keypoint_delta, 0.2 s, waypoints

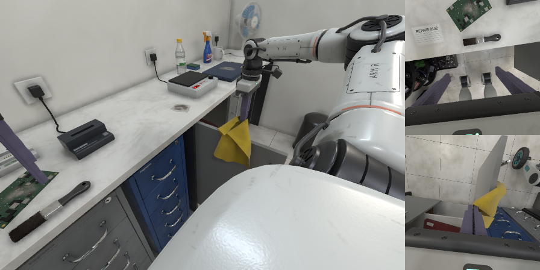R 169 379 602, -1 100 -1, -55 -1 -84, 3. L -306 224 123, 0 100 0, 55 0 84, 128. Camera 1198, 0 61 79, 100 0 0

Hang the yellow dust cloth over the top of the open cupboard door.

R507533512504500506499500498 L500500500500500500500500500
